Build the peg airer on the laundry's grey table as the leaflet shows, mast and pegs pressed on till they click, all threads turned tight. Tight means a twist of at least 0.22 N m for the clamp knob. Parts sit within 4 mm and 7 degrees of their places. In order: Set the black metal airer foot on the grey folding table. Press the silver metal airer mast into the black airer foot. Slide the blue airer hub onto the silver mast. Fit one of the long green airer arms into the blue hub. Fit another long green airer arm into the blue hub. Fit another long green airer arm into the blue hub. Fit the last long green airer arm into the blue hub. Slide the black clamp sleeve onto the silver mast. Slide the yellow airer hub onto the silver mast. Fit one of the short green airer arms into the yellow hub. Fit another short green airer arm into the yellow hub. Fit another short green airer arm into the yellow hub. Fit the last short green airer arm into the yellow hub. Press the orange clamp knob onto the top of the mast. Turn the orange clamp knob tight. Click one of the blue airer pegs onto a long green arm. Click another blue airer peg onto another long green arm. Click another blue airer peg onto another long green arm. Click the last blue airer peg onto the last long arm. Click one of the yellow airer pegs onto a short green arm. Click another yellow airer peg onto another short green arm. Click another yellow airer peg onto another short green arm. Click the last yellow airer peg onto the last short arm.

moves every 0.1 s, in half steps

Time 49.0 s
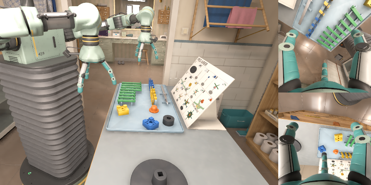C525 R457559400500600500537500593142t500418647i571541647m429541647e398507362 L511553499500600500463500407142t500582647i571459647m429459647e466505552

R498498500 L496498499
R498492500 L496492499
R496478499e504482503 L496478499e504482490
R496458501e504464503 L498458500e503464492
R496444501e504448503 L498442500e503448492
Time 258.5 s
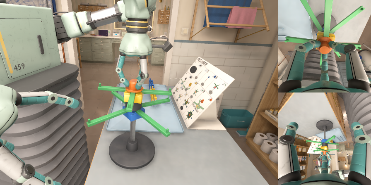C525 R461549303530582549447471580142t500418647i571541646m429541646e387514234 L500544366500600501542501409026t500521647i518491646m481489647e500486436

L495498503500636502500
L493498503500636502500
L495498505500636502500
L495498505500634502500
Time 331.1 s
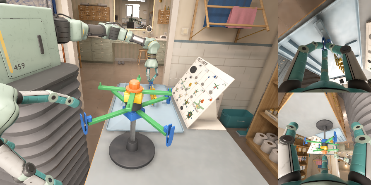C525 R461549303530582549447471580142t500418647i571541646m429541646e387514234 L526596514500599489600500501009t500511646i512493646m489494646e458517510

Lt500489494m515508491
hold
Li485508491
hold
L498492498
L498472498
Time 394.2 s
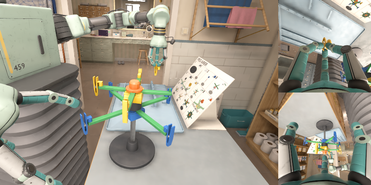C525 R461549303530582549447471580142t500418647i571541646m429541646e388515234 L527550457500600500578500437009t500512645i511494646m488494646e471499500

L506410359500610500500e568426414
L507418355500614500500e567434406
L507426353500616500500
L508432349500618500500i485507491m516507491
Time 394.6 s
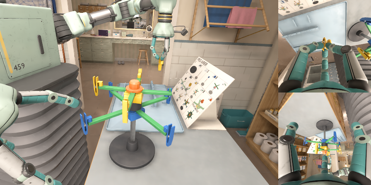C525 R461549303530582549447471580142t500418647i571541646m429541646e387515234 L529536432500600500521500402009t500512645i511494646m488494646e482487484

L506438347500620500500
L507446343500622500500
L507452343500624500500
L507464341498626500500
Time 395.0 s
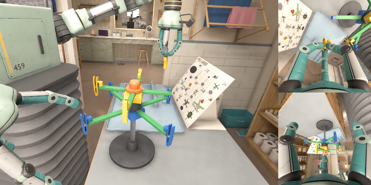C525 R461549303530582549447471580142t500418647i571541646m429541646e387515234 L530527408500600501458501409009t500512645i511494646m488494646e491476462

L507474341498626500500
L507492341498626500500
L508510347500622500500
L506538371498604500500
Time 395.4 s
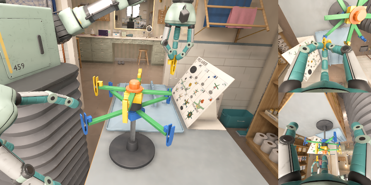C525 R461549303530582549447471580142t500418647i571541646m429541646e387515234 L531524380500600501407500463009t500512645i511494646m488494646e495473436

L503558401498582500500
L502564443498550498500
L501554474498526498500
L499534496
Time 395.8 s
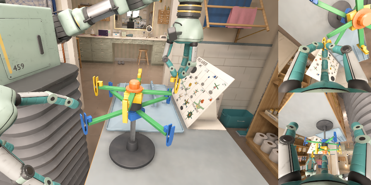C525 R461549303530581549447471580142t500418647i571541646m429541646e388515234 L532533363500600501400500508009t500512645i511494646m488494646e497478425

hold
hold
hold
hold
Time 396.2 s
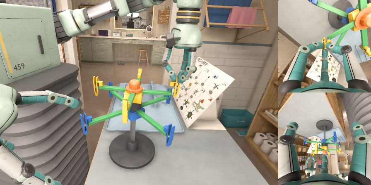C525 R461549303530582549447471580142t500418647i571541646m429541646e387514234 L532537363501600500400501510009t500512645i511494646m488494646e498480425

Lt500490495m517507491
hold
L497498508
hold
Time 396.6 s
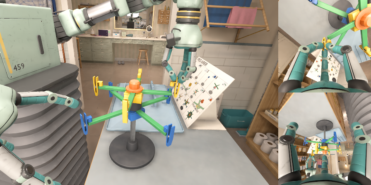C525 R461549303530581549447471580142t500418647i571541646m429541646e387515234 L532537362501600500400501510009t500512645i511494646m488494646e498480425

L497498506
hold
hold
L495502503500498498500
L491508503500496498500
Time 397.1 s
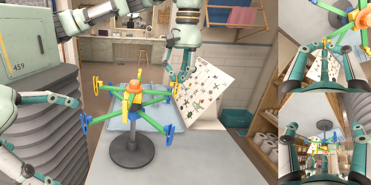C525 R461549303530581549447471580142t500418647i571541646m429541646e387515234 L532537363501600500400501510009t500512645i511494646m488494646e498480425

L491510505500496498500
L493512505
L495512503
L498512502
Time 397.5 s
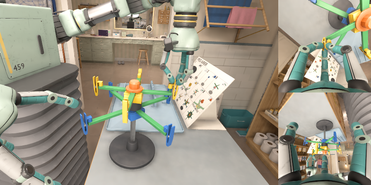C525 R461549303530582549447471580142t500418647i571541646m429541646e387515234 L531539363502600500400502508009t500512645i511494646m488494646e499481426

hold
L497504504
hold
hold
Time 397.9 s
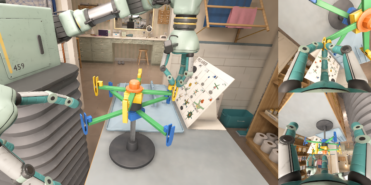C525 R461549303530581549447471580142t500418647i571541646m429541646e387515234 L532540363502600500400502508009t500511645i511494646m488493646e499481426

hold
L495506503499498492500t500485492i477511484m523511484
L493512503500498486500t500483491i475513482m526513482
L491518505499500484500m526513481
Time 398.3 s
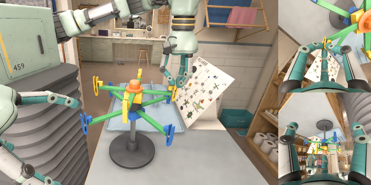C525 R461549303530581549447471580142t500418647i571541646m429541646e387515234 L531541363505600500400505507008t500510645i511493646m489493646e499481428

L491518505498500486500i474514481
L491518505498500487500t500486492m526514481
L493516503500500490500
hold
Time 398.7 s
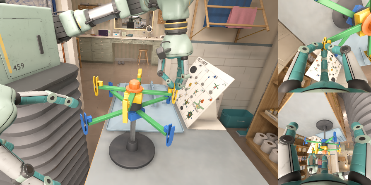C525 R461549303530581549447471580142t500418647i571541646m429541646e387515234 L531543363514599499401514507007t500509644i511493646m489492646e499482430

hold
L499498504501500508500
L503490505501500516500
L503490505501500516500
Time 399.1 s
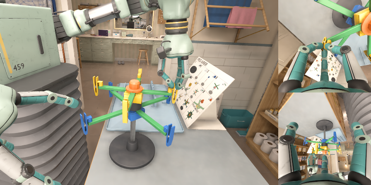C525 R461549303530581549447471580142t500418647i571541646m429541646e387515234 L531542363511599500401511507007t500509645i511493646m489493646e499482429

hold
hold
hold
hold
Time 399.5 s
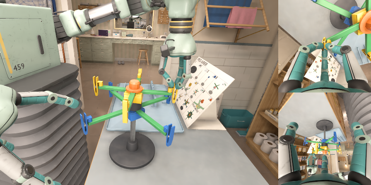C525 R461549303530582549447471580142t500418647i571541646m429541646e387515234 L531542363506600500400506507008t500510645i511494646m489494646e499482428

L497498491500512500500
L497502483500520500500i474512481m527512481
L497502483500518500500
L497502491500510500500
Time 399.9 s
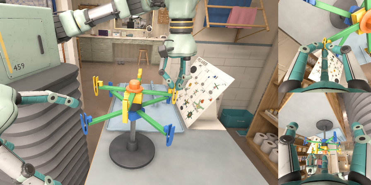C525 R461549303530582549447471580142t500418647i571541646m429541646e387514234 L531542361506600500401506514008t500510645i511494646m489494646e499482426

hold
hold
L498500502
hold
L498500502498494500500
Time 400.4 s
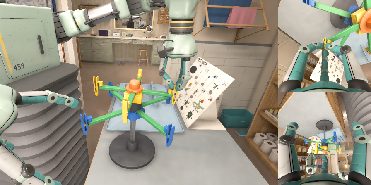C525 R461549303530582549447471580142t500418647i571541646m429541646e387515234 L531542361506600500402506517008t500510645i511494646m489493646e499482426

L498502502498488500500t500488494i479509487m521510487
Lt500496498i492503496m508504496
L498502502500494500500t500501500i500499500m499500500
Lt500502500i501499500m498499500
